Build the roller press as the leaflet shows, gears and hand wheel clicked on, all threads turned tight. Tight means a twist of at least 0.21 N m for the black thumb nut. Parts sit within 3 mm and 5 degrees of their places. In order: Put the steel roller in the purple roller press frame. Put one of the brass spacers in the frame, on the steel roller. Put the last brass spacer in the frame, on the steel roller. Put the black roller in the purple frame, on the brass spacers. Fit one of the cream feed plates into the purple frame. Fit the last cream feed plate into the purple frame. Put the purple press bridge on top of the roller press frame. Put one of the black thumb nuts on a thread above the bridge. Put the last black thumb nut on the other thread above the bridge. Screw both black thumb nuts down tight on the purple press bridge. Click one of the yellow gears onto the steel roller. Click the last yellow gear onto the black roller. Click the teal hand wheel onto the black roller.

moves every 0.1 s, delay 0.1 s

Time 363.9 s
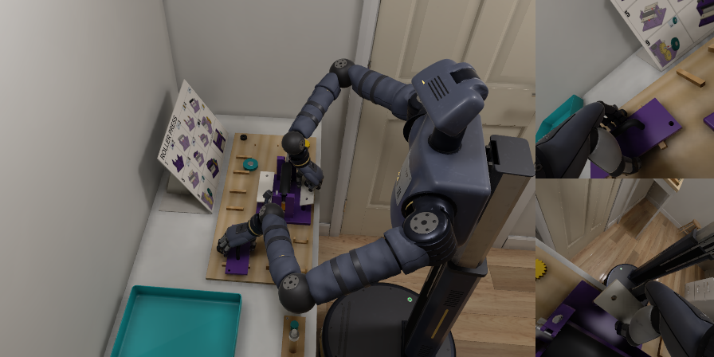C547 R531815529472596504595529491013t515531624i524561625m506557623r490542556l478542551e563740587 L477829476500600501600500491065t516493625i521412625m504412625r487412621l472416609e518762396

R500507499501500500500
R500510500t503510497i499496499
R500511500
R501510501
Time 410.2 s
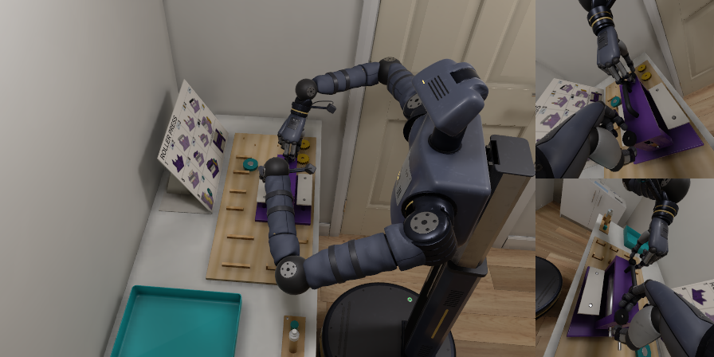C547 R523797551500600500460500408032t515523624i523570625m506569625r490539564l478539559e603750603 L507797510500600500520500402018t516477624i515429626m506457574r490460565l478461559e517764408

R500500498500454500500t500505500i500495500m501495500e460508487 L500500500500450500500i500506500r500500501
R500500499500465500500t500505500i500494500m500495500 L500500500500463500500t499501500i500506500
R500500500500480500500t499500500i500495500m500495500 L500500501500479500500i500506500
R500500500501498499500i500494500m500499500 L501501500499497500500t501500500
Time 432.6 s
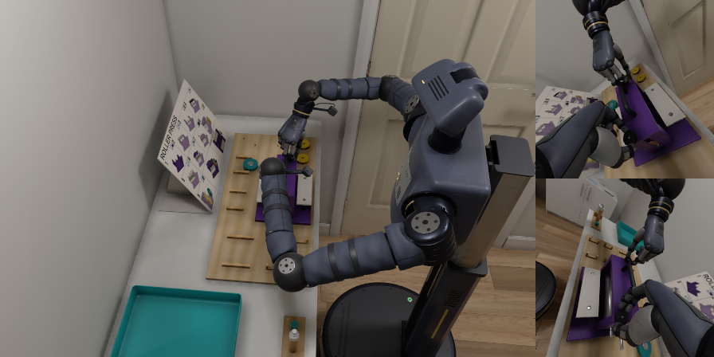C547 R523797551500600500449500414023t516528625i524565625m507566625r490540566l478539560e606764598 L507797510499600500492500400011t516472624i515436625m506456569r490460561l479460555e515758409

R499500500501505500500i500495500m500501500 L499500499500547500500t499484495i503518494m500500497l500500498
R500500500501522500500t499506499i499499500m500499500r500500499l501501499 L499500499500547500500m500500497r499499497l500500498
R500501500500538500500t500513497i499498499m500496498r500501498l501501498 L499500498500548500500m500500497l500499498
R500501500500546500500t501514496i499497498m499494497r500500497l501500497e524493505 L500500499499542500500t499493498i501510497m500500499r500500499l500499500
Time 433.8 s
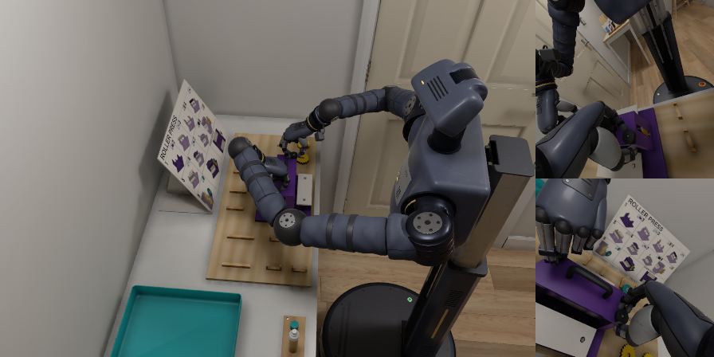C547 R523797551500600500402500521022t516528624i525564625m506566625r490540563l479539556e608773594 L506797510500600501405500470017t517475624i515430625m506456566r491460558l479460553e516751436

Rt500497500i500504500 Lt499501500m500500504r500500502l500500502
Ri500503500 Lm500500503r499499504l500500502
R500500499t500498500i500502500r500500502l500500502 Lm500500502r499500504l500500502
R500500499500495500500i499502500 L500500500500495500500m500500502r500500504
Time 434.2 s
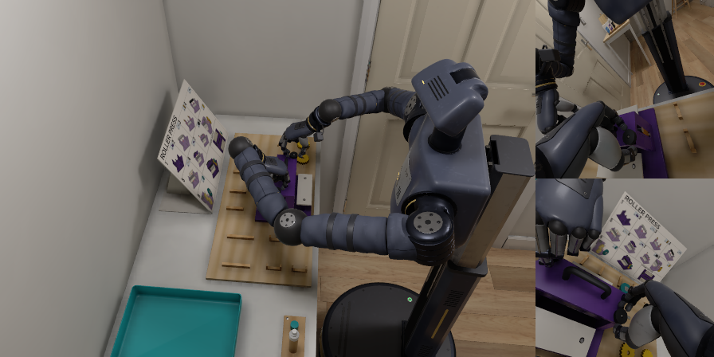C547 R523797551500600500402500522029t516525624i524568625m506570625r490540563l479539557e608773594 L507797510500600500405500470018t516476624i515429626m506456569r490459560l478460554e516751436

R500500500500487500500 L501500500500488500500r500500502l500500502
R501500501500476500500t500499500r500500501l500500501 L501500500500476500500m500500502r500500502
R501500501500466500500t499500500i500499500 L500500500500463500500m500500502r500500502l500500502e494507462
R500499500499460500500t500504500i500495500m500495500 L500500499500456500500m500500502
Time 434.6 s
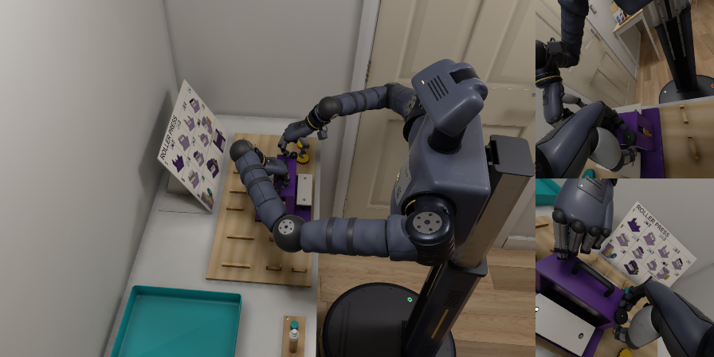C547 R523798551500600500400500502031t515524624i523570625m506570625r490540565l478539559e611769596 L507797510500600500413500452018t516476624i515429626m506457571r490459564l478460557e515753430

R500499500499458500500i500495500 L500500499501454500500m500500502l501500502
R499499500499464501500t500504500i500495500m500495500 L500499500501455500500m500500502
R500500500499474501500t500504500i500499500m500501500 L501499500501456499500
Rt500499500i500499500m500499500 L502500500500456499500l500501501e503507480
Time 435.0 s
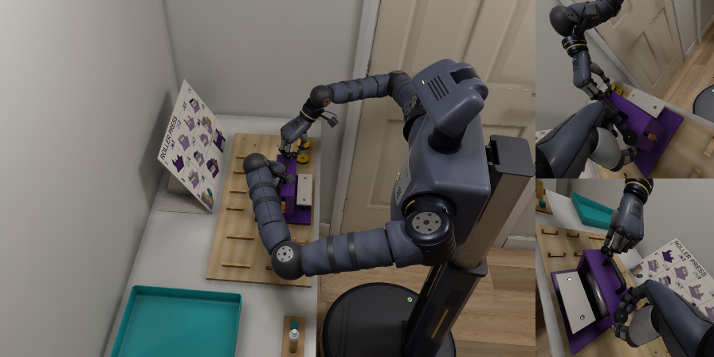C547 R523797551500600500416500447024t515528624i524566626m506566625r490540566l478539559e613761600 L507797510499600500462500407018t516476624i515429626m506457573r490459566l479460559e514755413

R500500500500505500500t500505499i500497499m500497499r500501500 L501500500500455500500e505513489
R500500500501521500500t500508497i499494498m500495498r500500497l501500497 L500500500500454500500t499496501i500507500
R500500500501534500500t500508498i499496499 L500500500501453500500
R500500501500540500500t501508498i499496499m500495498r500500497 L500499501501460500500t500496500i501507499
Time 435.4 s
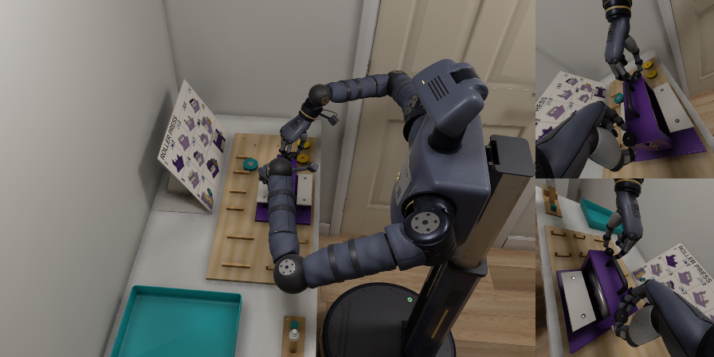C547 R523797551500600500414500450021t515529624i524564625m506566625r490540565l478539558e613760600 L507797510500600500529500404017t515476624i515430626m506457574r490459566l478461560e516759407

R500500501500542500500t501510498i499495499m500494498r500500497l501501498e493523489 L499499501500471500500t500497500i501507500
R500500501500538500500t501505499i500497499m500497499r500500499l500500499 L499500501t501494499i501506499
R500499501500528500500t500499500i500499500m499500500r500500501l500500501 L500500501499504500500t502487497i501511497m500500498r500500498l501500498
Rt500498500i500501500m500501500r500500502 L500501500499522500500t503479494i502516494m500500497r500500497
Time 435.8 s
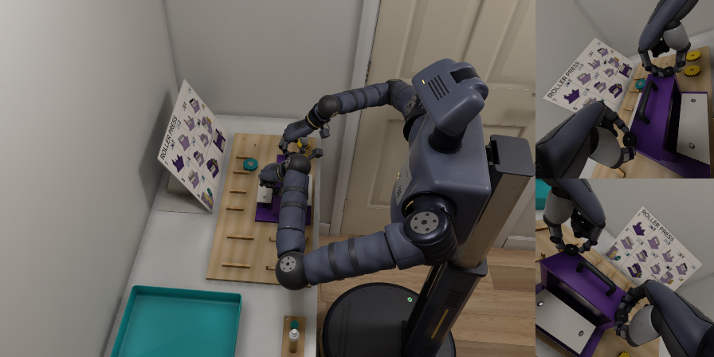C547 R523797551500600500400500507021t515530624i524564625m507566625r490540561l479540555e611768596 L507797510500600501566501425013t514475625i516436626m506457574r490459566l478461560e517762412

R500500501500496500500t500497500i499503500m500503500 L500500500500536500500i502516494m500500497r500500497l501500497
R500500501500480500500t500497500i499503500m500503500 L500500500500543500500t502479494i503517494m500500497r500500497
R501500501500467500500 L500500500500544500500t501480494m500500497r500500497l501500497
R500500500500461500500t500504500i500495500m500495500r500500503l500499503 L500500500500544500500t500481494i503518494m500500497r500500497
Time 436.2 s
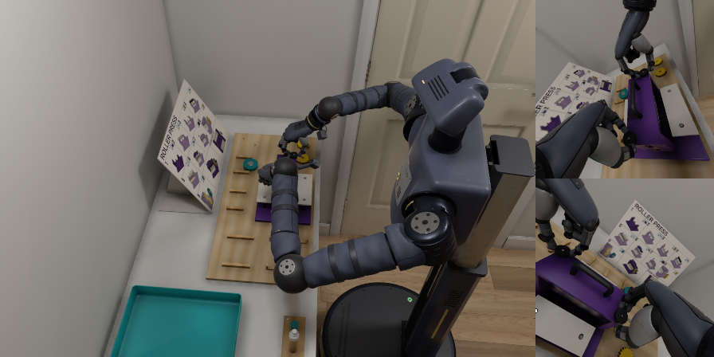C547 R523797551500600500400500505027t515526624i523567625m506569625r490540563l479540557e611768597 L507797510500600500525500403010t517472625i515437625m507457570r490460562l479461557e515759407

R500499500500459500500m500495500 L500500500500545500500m500500497r500500497l500500498
R499499499499462501500i501500500m500495500l500500502 L499500500500546500500t499481494m500500497r500499497l500500498
R500500499499471501500t500504500i500501499m500501500 L499500500500546500500
R501500499499485500500t500502500i500495499m500499500 L500499500500546500500m500500497r500499498l500499498
